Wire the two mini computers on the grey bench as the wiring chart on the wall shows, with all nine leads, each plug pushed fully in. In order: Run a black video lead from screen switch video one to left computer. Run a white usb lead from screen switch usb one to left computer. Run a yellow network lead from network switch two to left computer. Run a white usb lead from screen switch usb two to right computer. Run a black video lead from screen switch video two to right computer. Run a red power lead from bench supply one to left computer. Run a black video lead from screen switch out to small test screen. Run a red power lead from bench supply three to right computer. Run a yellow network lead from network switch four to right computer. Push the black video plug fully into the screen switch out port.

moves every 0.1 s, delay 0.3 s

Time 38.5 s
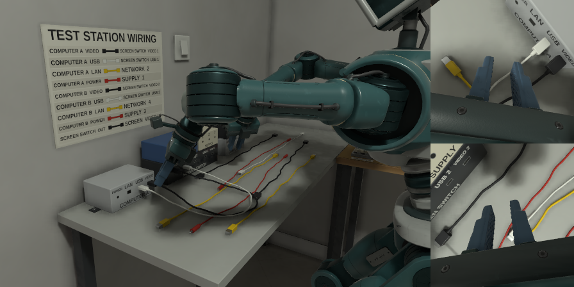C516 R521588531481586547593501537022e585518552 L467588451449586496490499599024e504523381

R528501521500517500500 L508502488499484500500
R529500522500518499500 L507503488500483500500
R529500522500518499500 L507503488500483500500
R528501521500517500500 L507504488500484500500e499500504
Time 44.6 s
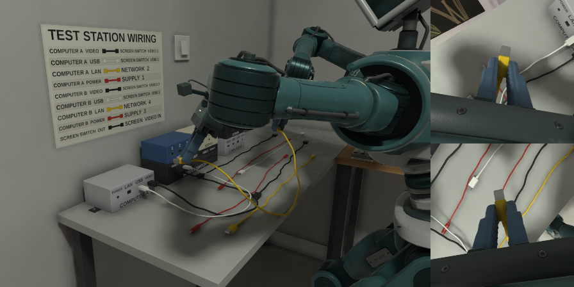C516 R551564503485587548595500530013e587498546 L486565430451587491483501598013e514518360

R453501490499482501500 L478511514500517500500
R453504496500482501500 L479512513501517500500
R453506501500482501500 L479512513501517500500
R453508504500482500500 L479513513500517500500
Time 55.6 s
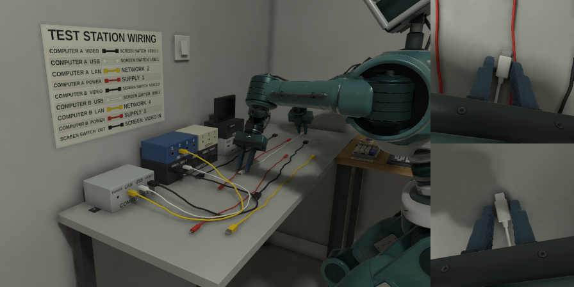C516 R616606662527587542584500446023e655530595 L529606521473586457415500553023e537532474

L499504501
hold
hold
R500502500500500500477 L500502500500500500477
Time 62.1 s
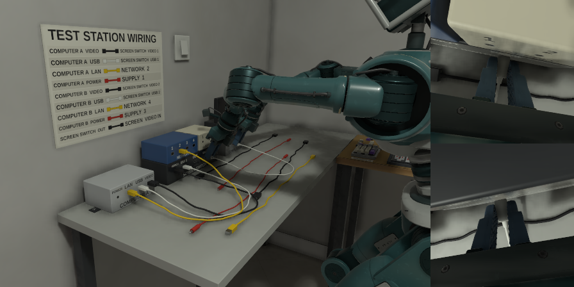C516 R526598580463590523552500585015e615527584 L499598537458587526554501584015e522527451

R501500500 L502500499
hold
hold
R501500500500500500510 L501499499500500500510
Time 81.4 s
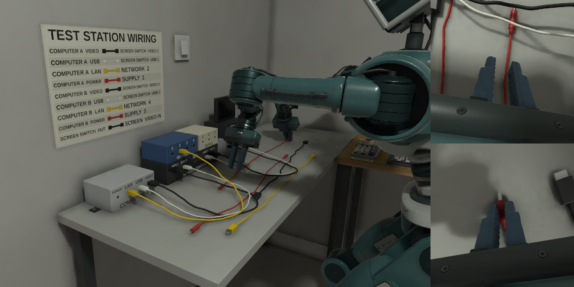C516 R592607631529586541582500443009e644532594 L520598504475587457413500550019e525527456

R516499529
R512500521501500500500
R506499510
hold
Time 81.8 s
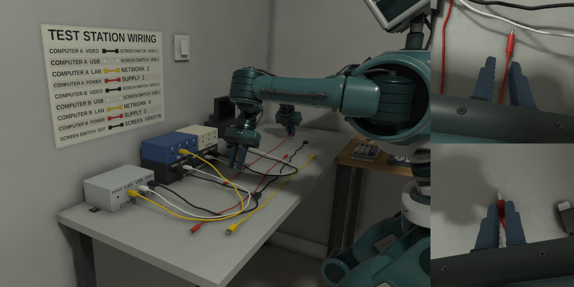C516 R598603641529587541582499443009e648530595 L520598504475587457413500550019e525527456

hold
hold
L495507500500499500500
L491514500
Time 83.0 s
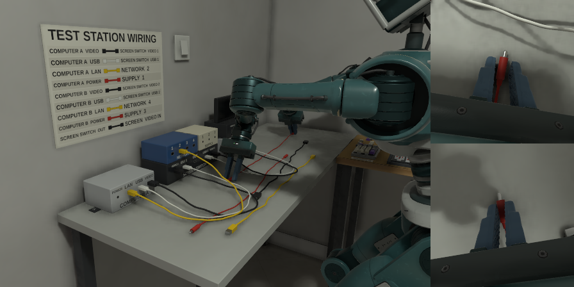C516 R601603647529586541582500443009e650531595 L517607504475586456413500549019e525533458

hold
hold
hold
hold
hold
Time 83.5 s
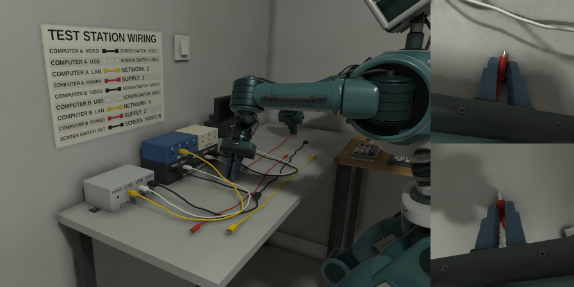C516 R601603647529586541582500443009e650531595 L517607504475586456413500549011e525533458

R502489498 L502491498e499490500
R506476495 L506479496
R516468489 L516469492
R526466482 L525467487
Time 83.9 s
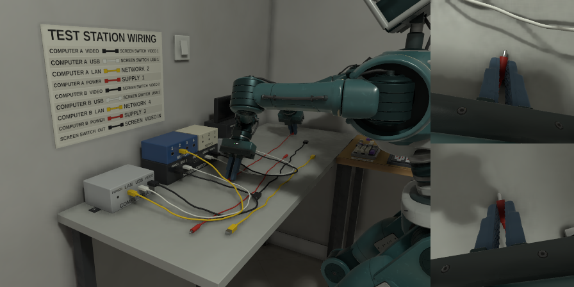C516 R601603647529586541582500443009e650531595 L517607504475586456413500549009e525533458

R532470478500499500500 L531470483499501500500e498472491
R536477475500498500500e547495492 L535474481499502499500e500471493
R540486473499498500500 L538480479499502499500e501474493
R542493472499498499500 L539485477500502500500e503474495
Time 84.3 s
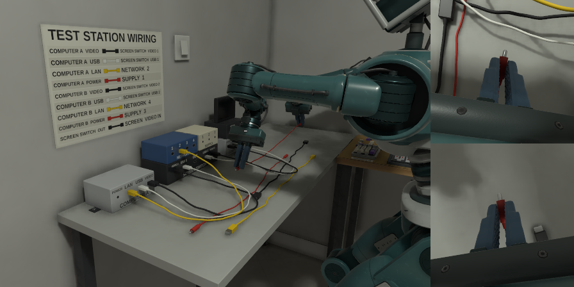C516 R609588640528586542583500444009e661526595 L525594499475587457413499550009e523524454

R543496472499498499500 L540488477500502500500e504482499
R543496472499498499500 L541489477499502499500e503489500
R543496472500498500500 L541489477499502499500
R537495471500497500500 L536488477500502500500
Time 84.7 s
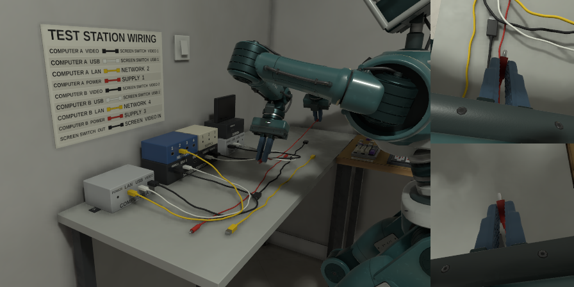C516 R624583630526587543585501447009e682527590 L540586491473587458415499553009e524512451

R511491468500493499500 L512485477500506500500
R481486466500489499500 L485481477499511499500e493484469
R466483464499487499500 L472479476499513499500e496473459
R465482464499487500500 L470479475500514500500e499474454
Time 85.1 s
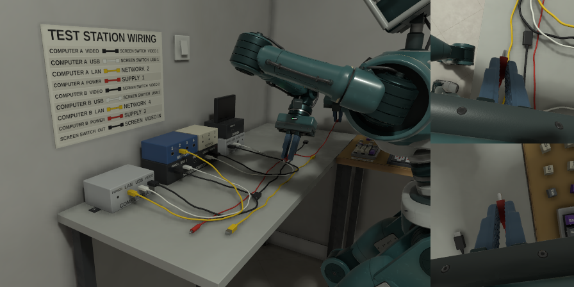C516 R642581617524587544587501450009e703533578 L557581481471586459417499556009e525507451

R466482465499487500500 L472479476500514500500e498484451
R464482465500487500500 L472479476499513499500
R464483465500487500500 L472479476499513500500
R464483465499486500500 L472478476500513500500
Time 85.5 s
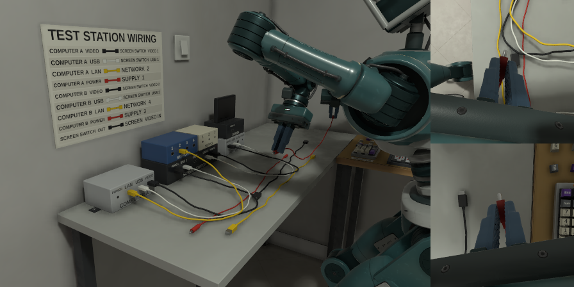C516 R629573600515587548595500469009e697530583 L546571469463587466432500573009e524498434

R465482465499486500500e454477512 L472478477500513500500
R466482464500487500500e453474509 L472479477500513500500
R466482463500487500500e450472504 L472480476500514500500
R467483463499486500500e453467497 L472479476499514500500
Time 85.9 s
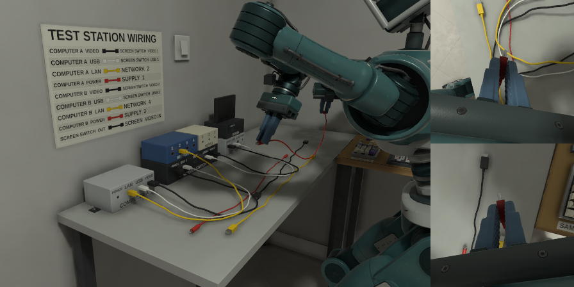C516 R613565584505587550599500490009e679523591 L533561458458587474448500585009e524496410

R467482463499486500500e457460491 L472479477499513500500
R468482463500487500500e457463487 L472479477500513501500
R468482463500487500500e458471485 L471481477500514501500
R467482463499486500500e461478483 L470483478500514500500
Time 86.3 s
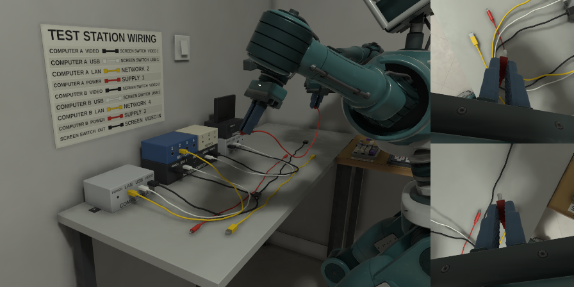C516 R598556568495586550599500511009e658510593 L521552447453587483466500594009e530502386

R466482464499486501500e463481481 L466487481500513500500
R466483464500487501500e464483480 L463493484499513500500
R464484465500486500500e464486478 L461500488499514500500
R461486466500486500500e466490478 L460508492500514501500
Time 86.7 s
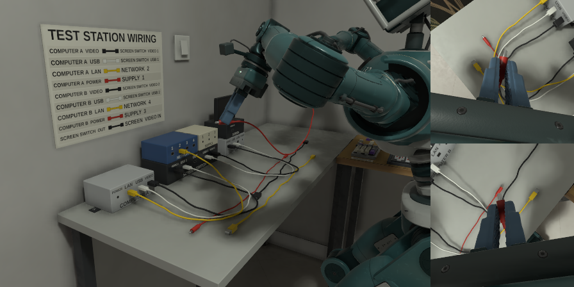C516 R585549553486587548596500528009e639496586 L509544438451587492484500599009e538512369

R458492470499486500500e468495479 L460514497500513501500
R454497474499486501500 L461519501500513500500
R452505481500487501500 L463522504500514500500
R451511487500486501500 L465523505500514501500
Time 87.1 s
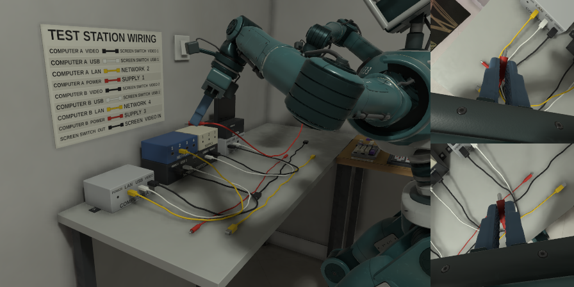C516 R567542536475587544587499550009e623489576 L490545432450587503507500600009e542519363

R450516492500486501500 L465524506501514501500
R450519495500486501500 L466525507501514500500
R451521497500486501500 L468528508500514500500
R452522499500487501500 L471530509500513500500
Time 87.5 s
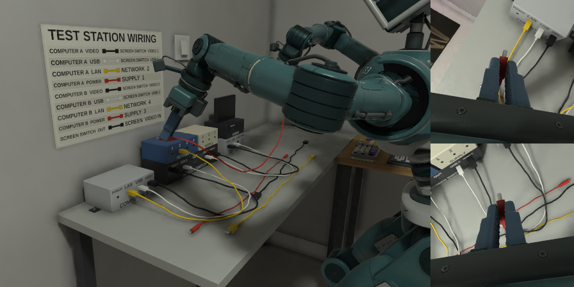C516 R545544528467587537574500567009e609492568 L473554433452587513527501596009e541520364

R453525502500488501500 L473532510500512500500
R455529505500490500500 L474533510500511500500
R459532509500494500500 L477535511500507500500
R464533512 L480535512
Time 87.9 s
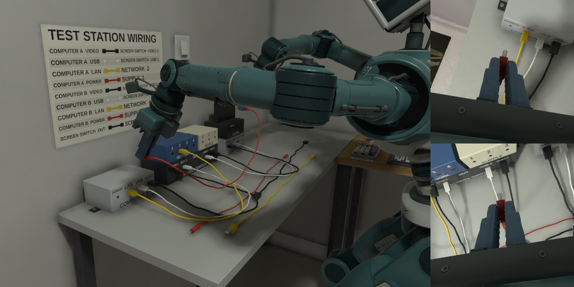C516 R524553526460587530559500580009e599500564 L459567436456587522546501589009e536520369

R474528512 L486529511
R484520510 L492520508
R492511506 L496510505501500501500
hold
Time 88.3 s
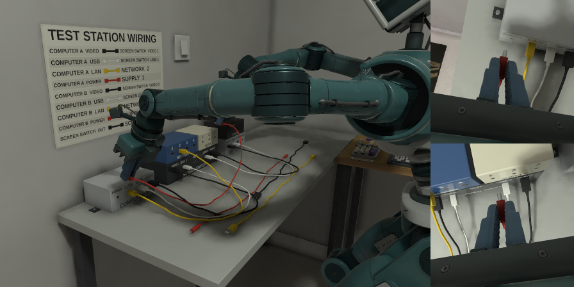C516 R507567530458587526553500585009e591510559 L449581441458587526553501585009e529521377

hold
hold
hold
hold
R501500501
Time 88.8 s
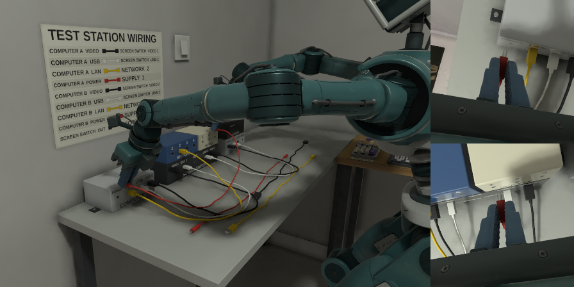C516 R504571531458587527553500585009e589514557 L447585442457586526553501585009e527523380

hold
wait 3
R498510497 L502510502e498499503
R496520495500499501500 L503520505
R494524494 L501524506501500501500
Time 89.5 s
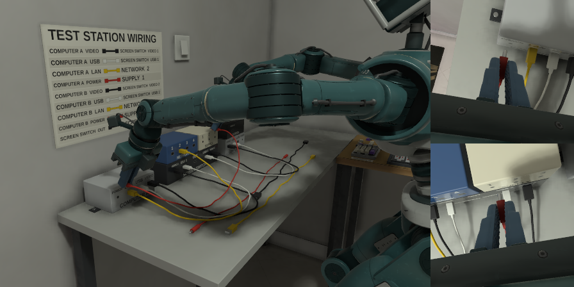C516 R504571532458587527553500585009e590514558 L447585442457586526553500585009e527523380

R494521495 L500523506
R494516498 L498517505
R494510502 L496511505
R494505503 L494506504
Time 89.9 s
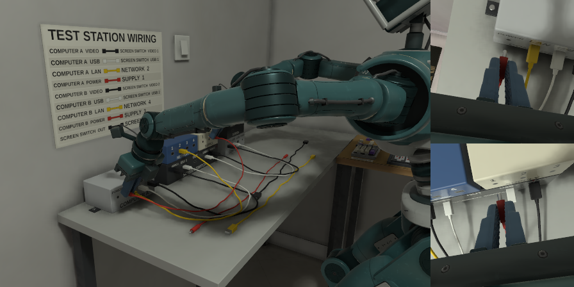C516 R502579530457586526553500585009e588518556 L448594444457586527553500585009e526524382

R493502504 L493501505
R492500505 L492500505
R492500505 L492500505
R495500503 L495500503
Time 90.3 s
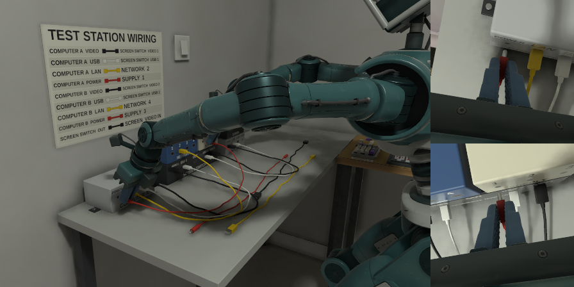C516 R499583531457586526553500585009e586521554 L446598447457586527553500585009e524526385

R496500502
hold
hold
R494500503 L495499503
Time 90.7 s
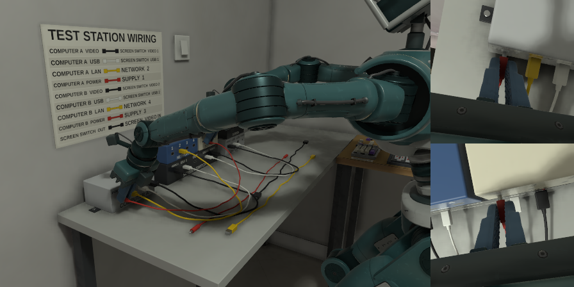C516 R497583532457587526553500585009e586523552 L444598448457586527553500585009e523526389

R492499505 L492499504
R490499506 L489498506
R488499507 L488498507501500502500
R488499506
R492498504
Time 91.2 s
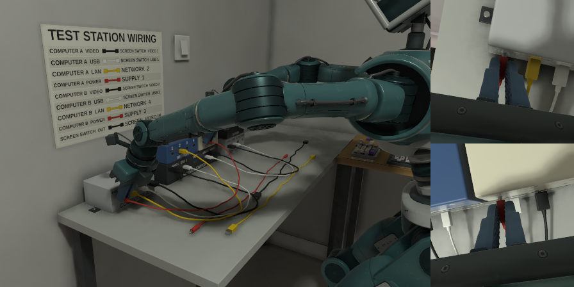C516 R497583532458587526553500585009e585523552 L444598448458587526553500585009e522526390

R496499502 L496499502
R500500500 L500500500
R501500499 L501500499
hold
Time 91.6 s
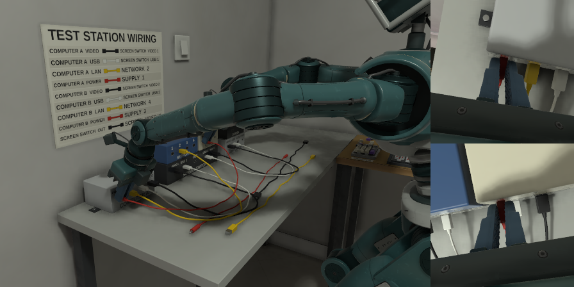C516 R496583533459587526553500585009e585524550 L443598449458587526553500585009e522527391

hold
hold
hold
R500499499 L500500499
R500499498 L500500498
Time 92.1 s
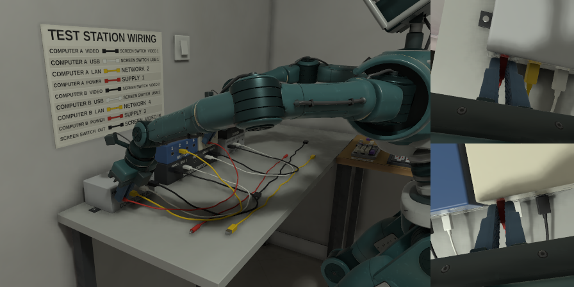C516 R496583533457586527553500585009e585523552 L443598449456586527553500585009e522526389

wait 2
R501499498500500500510 L501500498500500500510
hold
L500499499
hold
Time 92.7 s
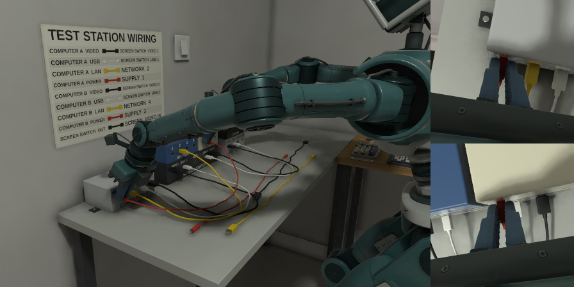C516 R496583533457586527553500585009e585523552 L443598449456586528553500585009e522526389

R503495500 L503495499
R509485498 L510486496
R520478501 L520479497500498500500
R532477510 L531477501500496500500
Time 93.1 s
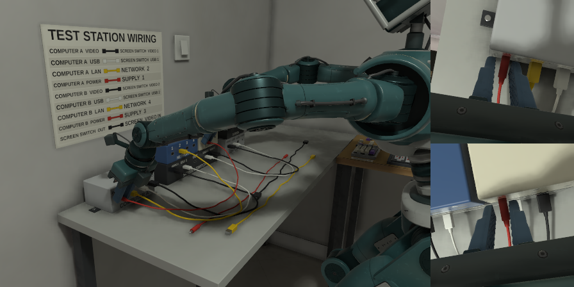C516 R496583532457586527553500585019e585523551 L443598448456586527553500585019e523526389

R539483520500503500509 L535482505500492500509e511489483
R541491528500509500500 L534490508500487499500
R541498533500513499500 L533497510500483499500
R541501535499516499500 L532500511500482500500
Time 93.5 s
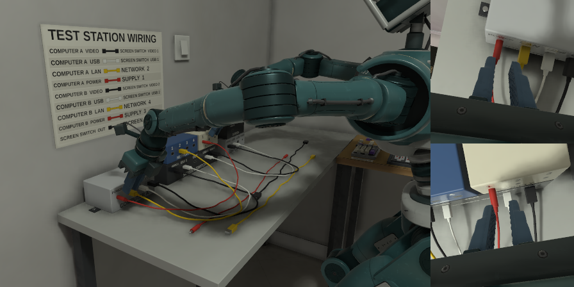C516 R502576532457586527553500585019e590516559 L449591447456586527551500586019e527523381

R542502535499517499500e527492523 L532500512500482500500
R542501535500517499500 L532500513500482499500
R541501535500517499500 L532500513500483499500
R541502536500517499500 L532500512500482500500
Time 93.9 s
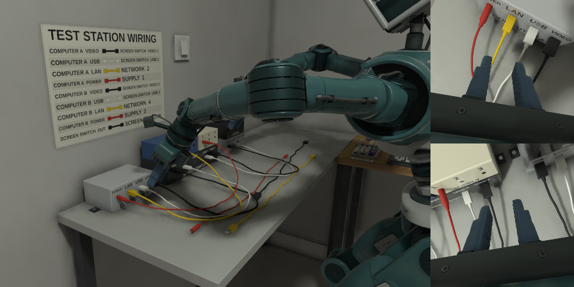C516 R523573547462586533567501574028e603512573 L466587451450586515529500596028e528520379

R542502536500517499500 L532500512500482500500
R542501535500517500500 L532500512500482499500
R541501534500517500500 L532500512500482499500e490492528
R541501535500517499500 L532500512500483500500e490494531
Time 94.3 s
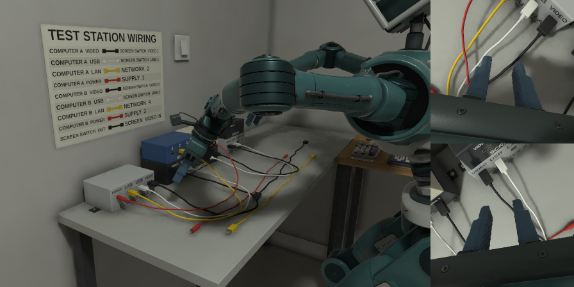C516 R541573562472586542583501555028e616510582 L481587457448586502502500600028e525519386

R541501535500517499500 L532500512499483500500e490497531
R540500534501516499500 L532500512500482500500e492497534
R540501534501516499500 L532500512500482500500e494498534
R541501534500517500500 L532500512500482500500
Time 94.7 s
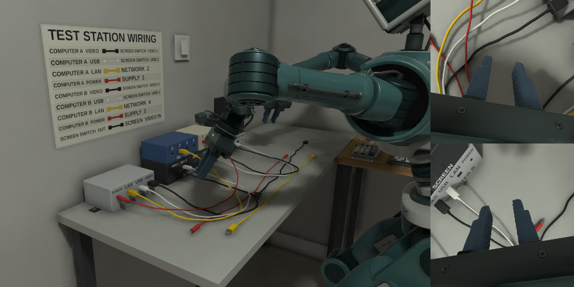C516 R560574578483587547595501532028e632511589 L495587462450586488476500597028e520516397

R540500534500517500500 L532500512500482500500
R540501534500516499500e535505502 L531500512500483500500
R540502534500516499500 L531500512500483499500
R540503534500516500500 L532501513500482499500
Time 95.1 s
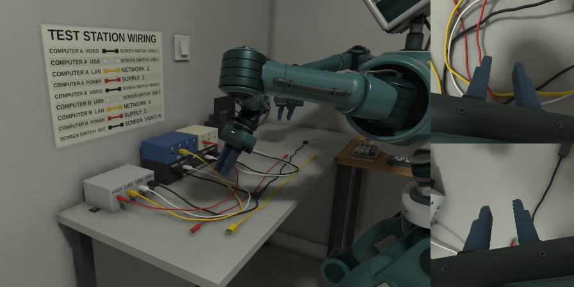C516 R578574593496587550600501507028e649513593 L510587468456586475450500587028e517516412

R537510532500516500500 L531502513500482500500e503495533
R533521530500516499500 L531504513500482500500e505494533
R526533524500515499500 L529509514500483500500e504504529
R517541518501513500500 L526516515500483500500e504514528
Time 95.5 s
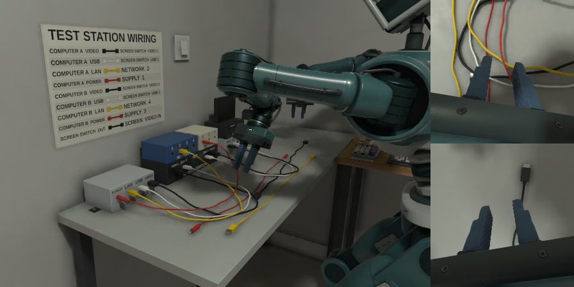C516 R596575608508587549598501482028e665517594 L524587473465586464429500570028e517517426

R510541511501509500500 L520519514500487500500e504515524
R504532506500504500500 L513519511e503512516
R502518503 L507515506501499500500
R501507501 L503507503
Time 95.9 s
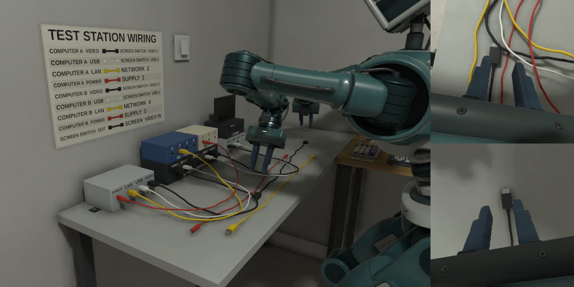C516 R608588619520587546592500460028e669522593 L537591479475586456413500549028e519519440

R500501500
hold
hold
hold
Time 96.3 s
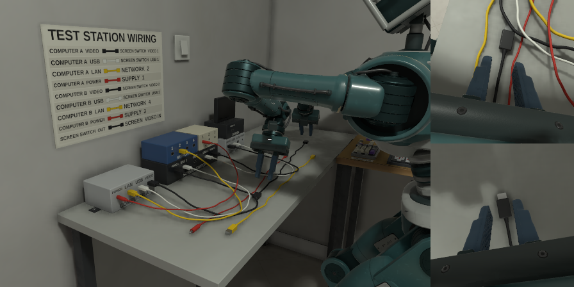C516 R609598621522587545590500457028e668524594 L541597482478586455410500544028e520523446

hold
R499500501 L499500501
hold
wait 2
R501508501500501500500
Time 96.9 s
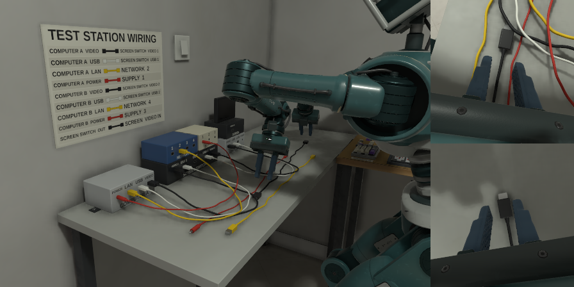C516 R609597621521587545590500457028e668524594 L541597483478586455410500544028e520523446

R502516502500502500500
R501518502
R501517501500501500500
R500514501
R500510501
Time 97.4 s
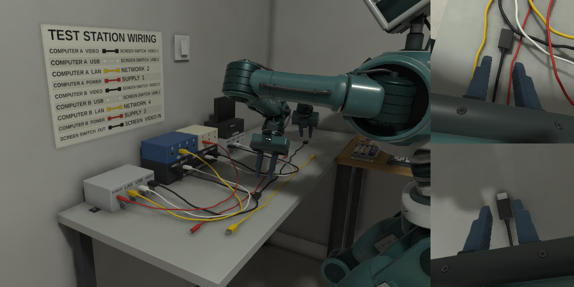C516 R609601621522587545590500456028e666525594 L541597483478586455410500544028e520523446

hold
hold
hold
R500501499500500500472
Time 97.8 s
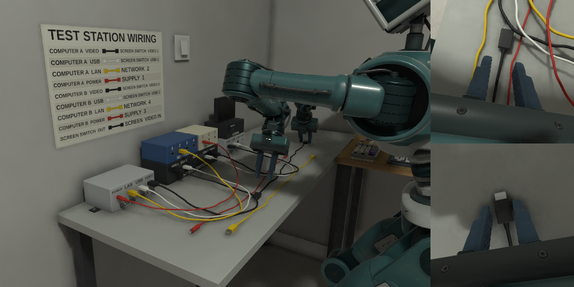C516 R609607622523587545589500455028e664527594 L541597483478586455410500544028e520523446

hold
hold
R501501500
hold
hold
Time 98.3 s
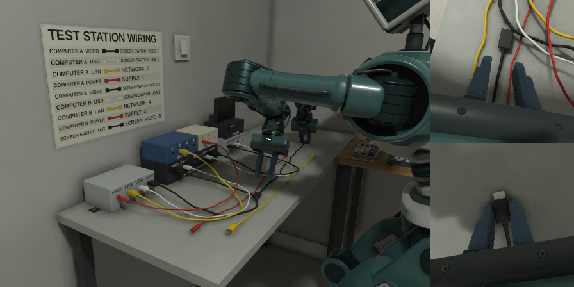C516 R609607622522586545589501455020e664527594 L541597483478586455410500544028e520523446

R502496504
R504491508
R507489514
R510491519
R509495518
